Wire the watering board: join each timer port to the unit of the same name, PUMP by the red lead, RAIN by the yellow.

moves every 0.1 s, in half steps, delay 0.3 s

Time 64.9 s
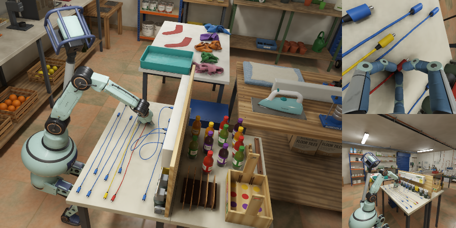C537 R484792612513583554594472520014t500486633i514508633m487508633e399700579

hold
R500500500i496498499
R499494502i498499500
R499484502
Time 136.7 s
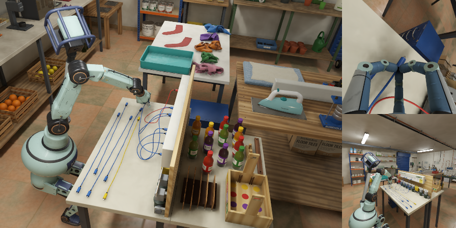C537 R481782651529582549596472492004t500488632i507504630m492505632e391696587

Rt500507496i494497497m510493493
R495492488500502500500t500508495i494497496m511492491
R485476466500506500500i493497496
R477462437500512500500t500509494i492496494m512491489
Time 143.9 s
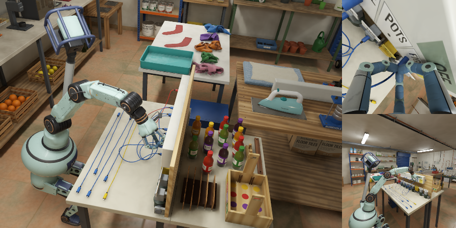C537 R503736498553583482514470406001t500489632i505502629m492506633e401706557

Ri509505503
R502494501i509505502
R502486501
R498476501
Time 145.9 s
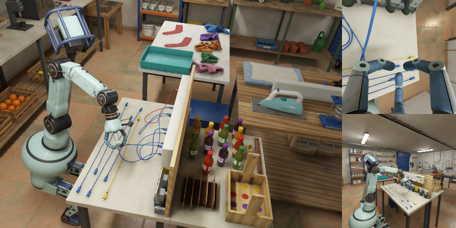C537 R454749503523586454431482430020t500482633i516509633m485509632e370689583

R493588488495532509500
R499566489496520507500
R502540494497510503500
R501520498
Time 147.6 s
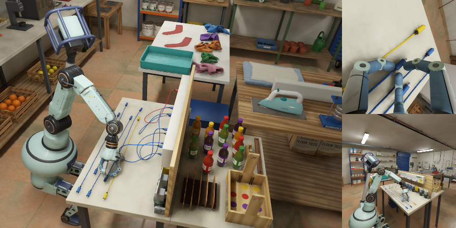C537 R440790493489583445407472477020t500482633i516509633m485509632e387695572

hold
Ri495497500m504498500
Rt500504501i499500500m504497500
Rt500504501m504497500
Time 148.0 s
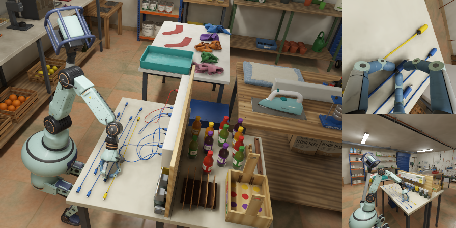C537 R440792493490583445406474477019t500483632i516509633m485509633e387695571

Rm501500500
Rt500502500m500500499
Rt500504498i494497497m506497496
Rt500503497
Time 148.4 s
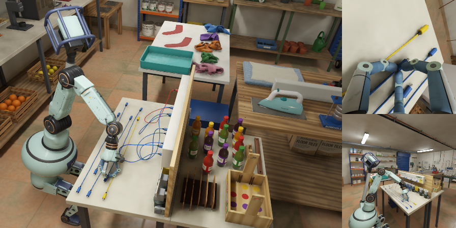C537 R440792494490583445407473477011t500488633i513507633m489506633e387695571

hold
R499500498
R499490498t500503498i497498499m505496496
R500478500t500504498i497498499m506496496
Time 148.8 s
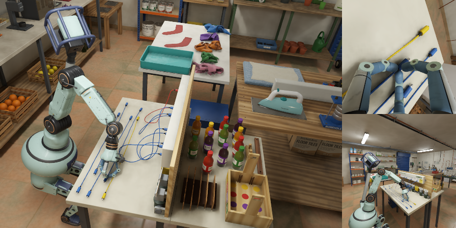C537 R440792494490583445407473477009t500489633i513508632m490506633e387695571

R500466500t500505497i497498499m506496495
R500460500t500505497i497498499m507495495
R500456500t500506497i497498499
R500464500t500506496i497498498m508494493
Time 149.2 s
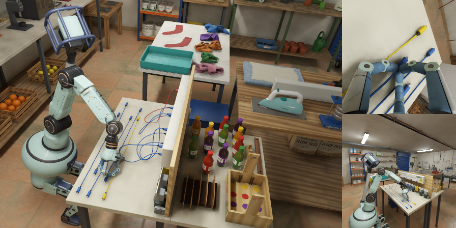C537 R440789493489583445407473477004t500489632i508505629m492506632e386695572

R500482500t500507496i496498498m509493493
Rt500507495i495497497m510492492
hold
Rt500509495i494497496m512491491
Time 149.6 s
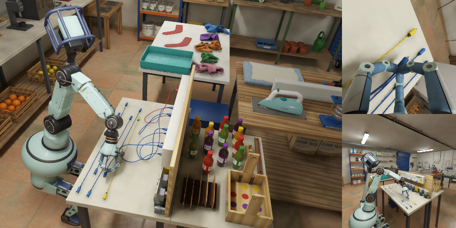C537 R440781494489583445407473477002t500490632i506503629m492506633e383693574

R509492498502496499500
R525478493506488495500t500510494i493496495m513490489
R541476487511476491500t500511493i491495494m514489488
R553484484517462486500t500511492i490495493m515489487
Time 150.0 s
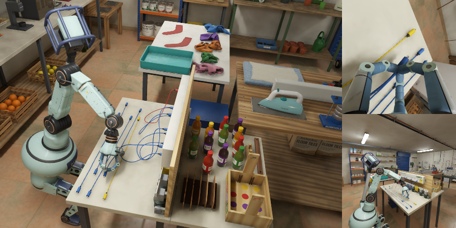C537 R440780493489583445407472477001t500490632i506503629m492506633e383693574

R558490482519452485500t500512491i490494492m516488486
R558494480520448483500t500513491i489494491m517488485
R556496481518448482500t500513490i488493490m517488484
R553498482516446482500t500514490m518487483
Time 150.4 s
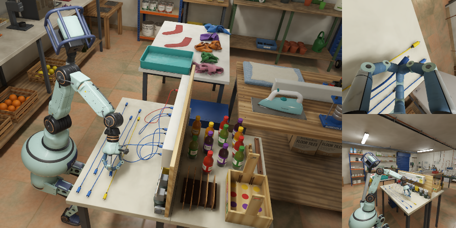C537 R448776491503587452411480459001t500491633i505503630m493507634e383693573

R551498482514444481500t500514489i487492489m518487482
R549498481512446481500t500515488i486492488m519486481
R549498481511446478500i486492487m520486480
R551498484509444478500
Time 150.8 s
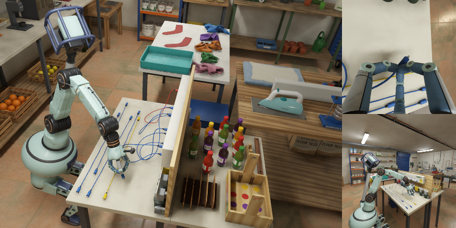C537 R461775488530591471433498426000t500491633i505503630m493507634e386695567

R551500484505446476500t500516487i485491486m521485479
R551500484504446474500
R550500486503448476500t500517486i483491485m522485477
R552500486501452477500
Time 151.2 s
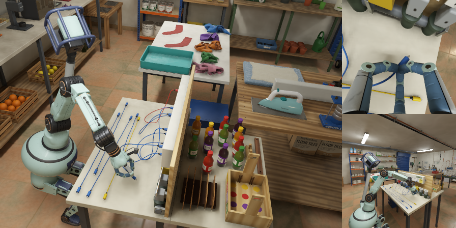C537 R473775485550586494469512406000t500491633i505503630m493507634e391701556

R549502490499466481500
R546502493
R535500496t500516487i485491486m520485479
R515500498500500500500t500513490i488493491m517487484
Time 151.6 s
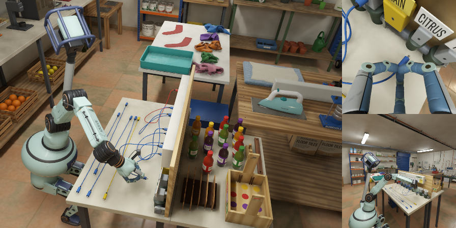C537 R485774482562577518510515402000t500491633i505503630m493507634e398711541

hold
hold
R500500500501500498500
hold
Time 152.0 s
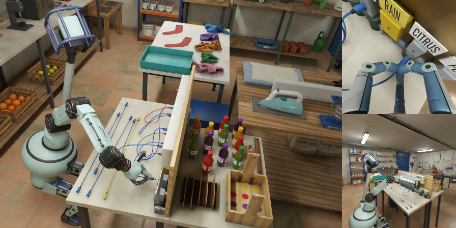C537 R492774481563574522517514402000t500491633i505503630m493507634e401717536

hold
R511496499499502502500
R520494497499506502500
R521496498
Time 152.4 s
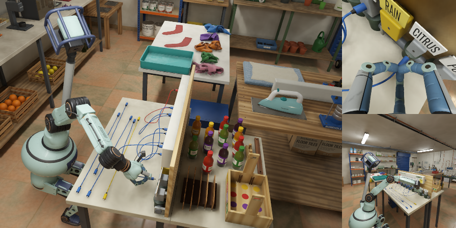C537 R492774481564574522517515403000t500491634i505503630m493506635e401717536

R518498497
R516500496
R516500496t500514489i487493489m518487482
R520500497t500516488i486492487m520486480
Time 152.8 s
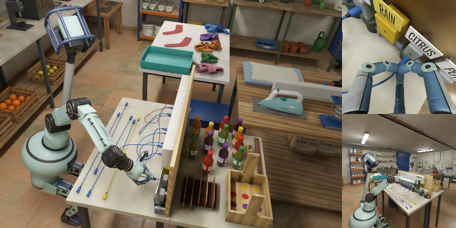C537 R495773481564574520514514402000t500491634i505503630m493506635e403718536

R521500498t500518486i484491485m522485477
R524502497t500518485i483491484m523485476
R524502497
hold
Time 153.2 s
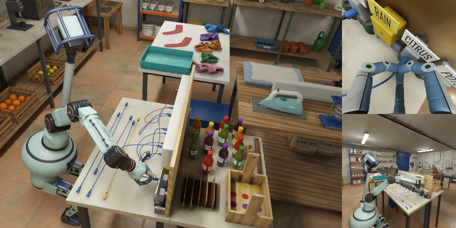C537 R497773480564574520514514402000t500491634i505503630m493506635e404721535

R521502498m523485476
R511502499
R502502501500502500500
R501502502
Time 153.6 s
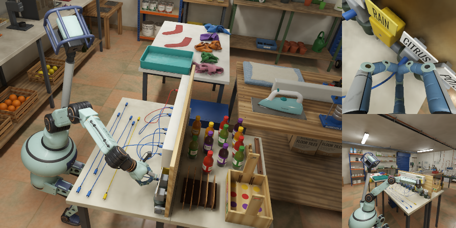C537 R498773480563574521515515402000t500490633i504502630m493506634e405722534

hold
hold
hold
Rt500512490i490494490m516489483
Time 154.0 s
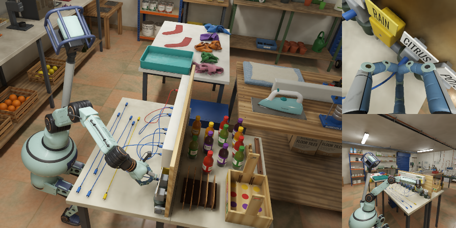C537 R498773480564574520514515402000t500491633i505502630m493506635e404721535

Rt500501496i501501498m503496493
Rt500492499i510506502m493502497
Rt500491500i510507503m491503498
Ri511507504m491503500
Rm495502501
Rt500499500i502501501
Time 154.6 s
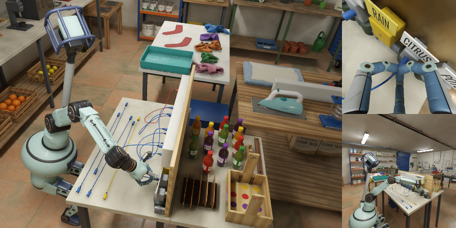C537 R499773480564574520514515402003t500489632i506503629m492506632e404721535

Ri501500501
R497494497
R494488492
R493478489
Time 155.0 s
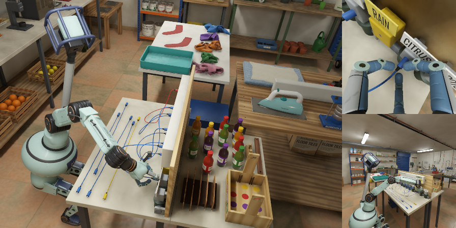C537 R498773480564574520514515402021t500482633i516509632m484509632e404721535

R487472488
R471458485i499500500
R456446487
R440430497498498499500
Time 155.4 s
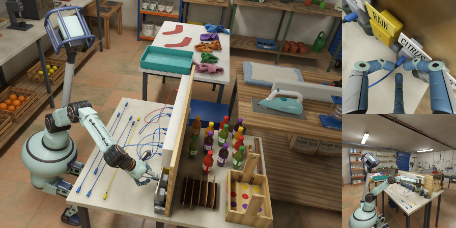C537 R497770478564574520514515402021t500482633i516509633m484509632e404721534

R433420514496496501500
R435424550490492499500
R444438584485486500500
R452452607481480501500
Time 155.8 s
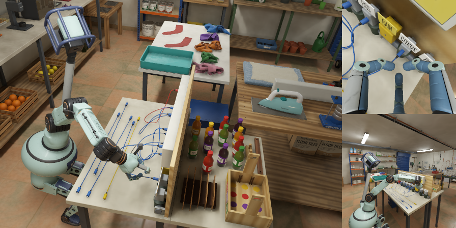C537 R486757477564574520515513402021t500482633i515509633m484509632e399716535

R458464613481474501500
R463474618479470500500
R467484619478466498500
R469492624478462498500
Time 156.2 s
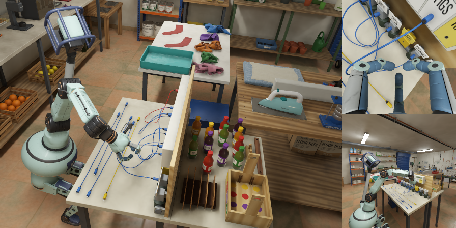C537 R475745492563576518524503403020t500482633i515509633m484509632e389701553

R472500621478460498500
R476508622478454498500
R478516623480452496500
R483524622483448495500
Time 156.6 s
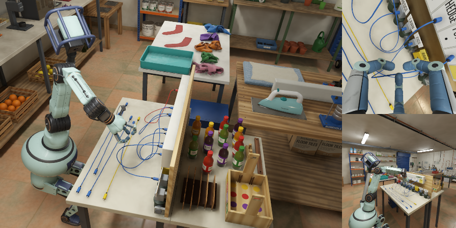C537 R468741519560578520546487412020t500482633i515509633m484509632e378692575

R486532619485446495500
R491540616486444498500
R493548615490442499500
R497556610494442498500
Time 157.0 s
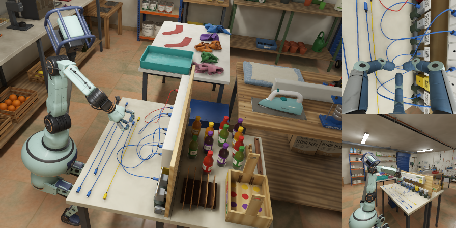C537 R462745546554579527573472437020t500482633i515509633m484509632e366689588

R500564606496440499500
R502574599497442503500
R506582593500446506500
R508582579502454507500
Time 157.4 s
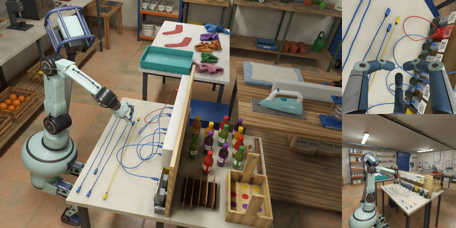C537 R460757574539582542592465481020t500482633i515509633m484509632e360688588

R508580563503462509500
R507564540502476507500
R504544520501488502500
R500520506
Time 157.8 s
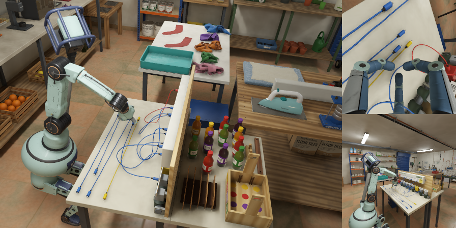C537 R460772592520583552594469514020t500482633i515509633m484509632e370689581

hold
hold
R502512513
R505526526
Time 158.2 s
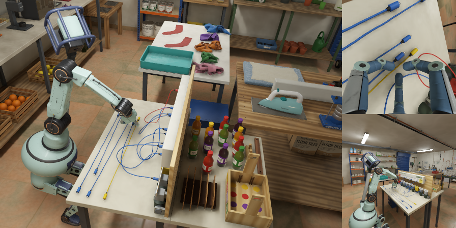C537 R460782597511583555593472525020t500482633i515509633m484509632e378691579

R505534526
R503538520
R501534511
R501526504
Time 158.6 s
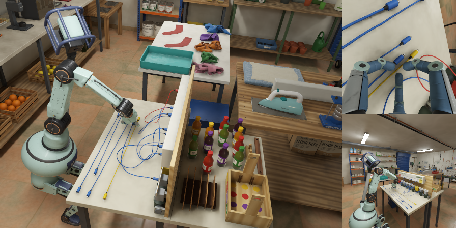C537 R461786601511583555593471525020t500482633i515509633m484509632e379692579

R500514500
hold
R500506500t500504501i495497500m504498501
hold
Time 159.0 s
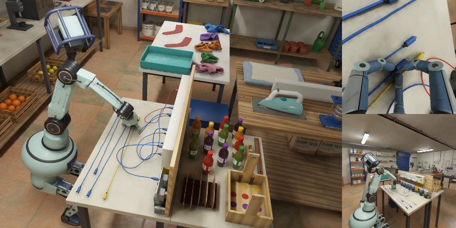C537 R461792603511583555593471525020t500482632i515509633m484509632e383693579

Rt500504500m504497500
Rt500505500i500500499m504497500
Rm504497500
Rt500502500m504497500
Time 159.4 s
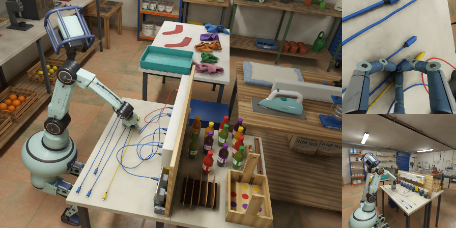C537 R461792603511583554593472525013t500485633i512507633m487508633e383693579

Rt500502498i495497497m504497497
Rt500503498i493496497m504497496
Rm504497496
Rt500504498m505497496
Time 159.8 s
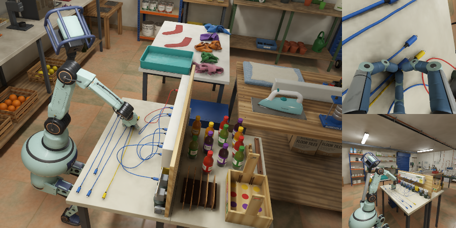C537 R461792603511583554593472525009t500488632i513507632m491506633e383693579

R502498501i496497498m506496495
R502490501t500505497i496497499
R501478502t500506497i496498499m507495495
R499466502t500506496i496498498m508494494
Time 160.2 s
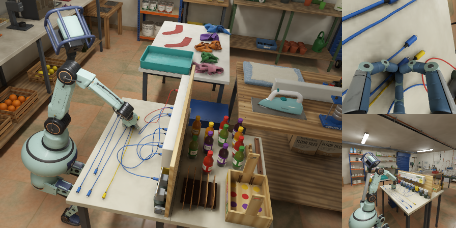C537 R461792603511583555593472525005t500488632i508504629m491506633e383693579

R500460500t500507496i495498498m509494493
R501456498i494497497m510493492
R500464500t500508495i494497496
R500482500i493496496m511492491
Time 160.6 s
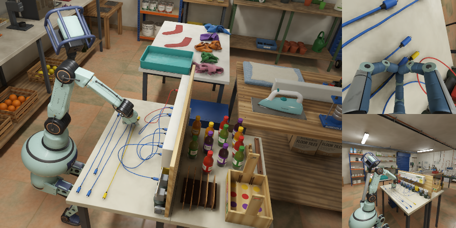C537 R461787603511583555593471525002t500490632i505503629m492506633e380692579

Rt500509494i492496495m512491490
hold
Rt500510493i491495493m514490488
Rt500511492i490495492
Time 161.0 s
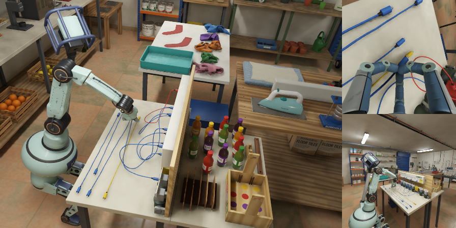C537 R461780603511583555593471524001t500490632i505503629m492506633e377691580

Rt500512492i490494492m515490487
R491488495499504502500t500512491i489494491m516489486
R477466485498510501500t500513491i488493491m516489485
R464448468492522498500t500513490i488493490m517488484
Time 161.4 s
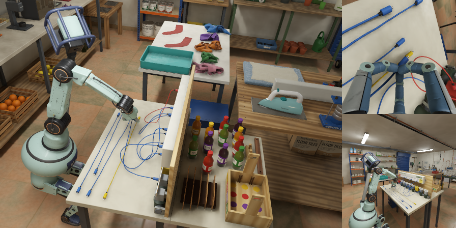C537 R461780603511583555593471524001t500490633i505503629m492506633e377691580

R456438451488538497500t500514490i487493489m518488483
R461436441487550496500t500514489i486492488m518487482
R480438434487554494500t500515488m519487481
R500444431489554495500i485491487
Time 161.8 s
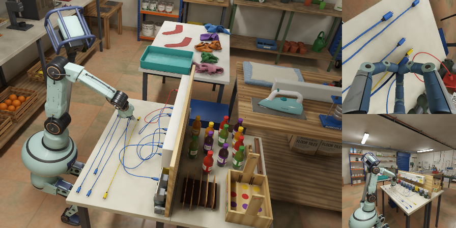C537 R456772598518585550595471514001t500491633i505503630m492506634e368689581

R517446430490556497500t500516487i484491486m520486480
R531448432494556498500
R543452433497556497500t500517486i484490485m521486478
R555456435501556496500
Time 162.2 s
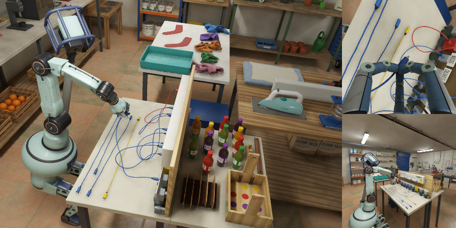C537 R453761584537587533593468482000t500491633i505503630m492506634e349688588

R564458438504556495500
R575462439504556495500
R582462441506556493500
R592466444509556490500
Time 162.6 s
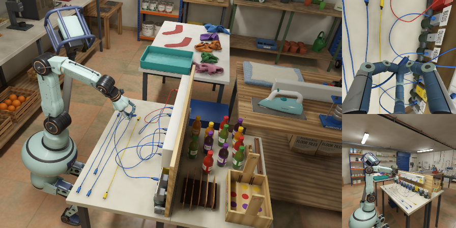C537 R462750569548586514577466446000t500491633i504503630m493507634e350688588

R599470448508552488500
R599474454508546488500
R592482465507536490500
R578490475505524491500
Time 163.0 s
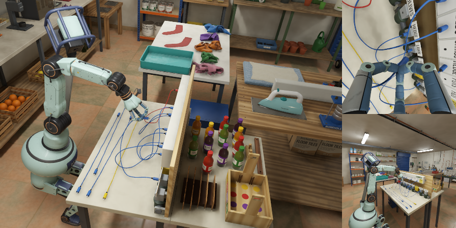C537 R480741555554584496546467417000t500491633i504503630m493507634e363688584

R560498487
R535500494
R515500498
hold
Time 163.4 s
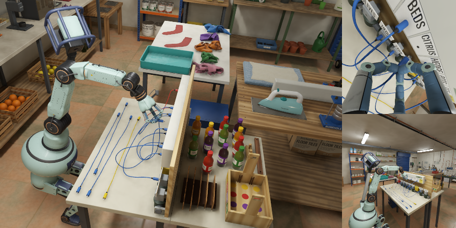C537 R501736546558580485518470406000t500491633i504503630m493507634e381692578

hold
hold
hold
hold
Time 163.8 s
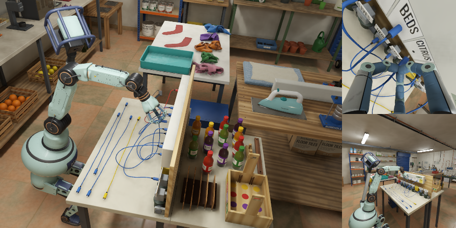C537 R505736546558580485518469407000t500491633i504503630m493507634e385694577

hold
hold
hold
hold
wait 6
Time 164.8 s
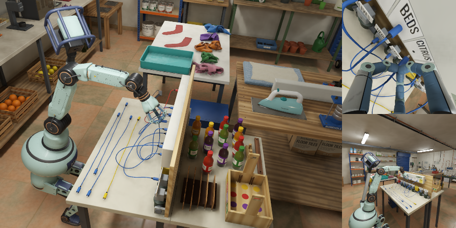C537 R504736546558580485518469407000t500491633i504503630m493507634e385694577

hold
R511498499501506502500
R520498497501512502500
R523500499
R520500497499504502500
R518498497
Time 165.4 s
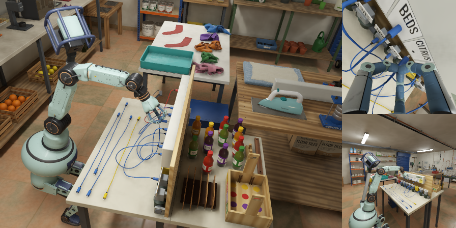C537 R505736546557580484517470406000t500491633i504503630m493507634e386694577

R518500497
R520500497
R524502497
R529504494i484490485
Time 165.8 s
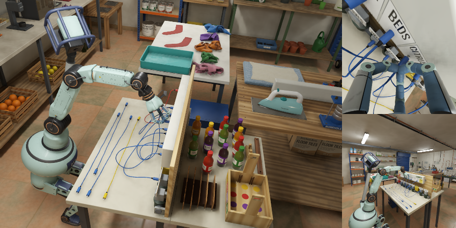C537 R509736545555581482513470405000t500491633i504503630m493507634e391696576

R529506494
R525502495m523485477
hold
hold
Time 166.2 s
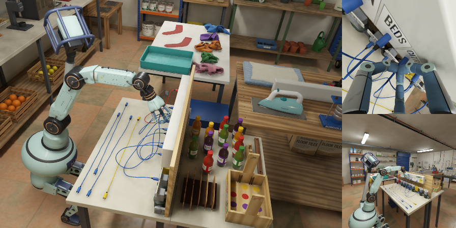C537 R511736545555581482513470405000t500490632i503502629m492507634e394698575

R520506496
R509506497
R498506499
R496504499
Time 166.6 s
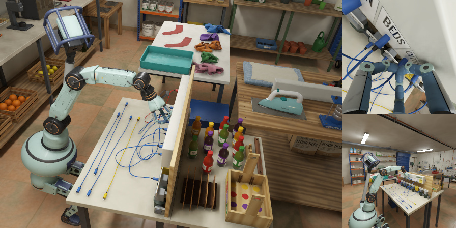C537 R512735545555581482513470405000t500490632i501502629m490507634e395698575

R498502499
hold
Rm523484476
Rt500517488
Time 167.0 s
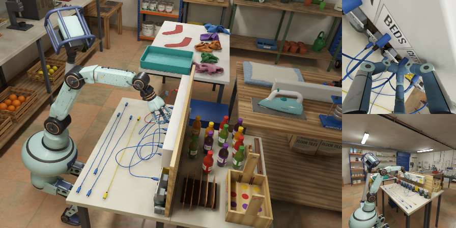C537 R511736545556581482513470405000t500491632i502502630m491508635e393697575

Rt500511491i492494490m517488482
Rt500500497i504501498m504495492
Rt500492500i512506502m494500497
Rt500491501i513506504m492501499
Rm492502501
Ri507504503
Ri506503502m498501500
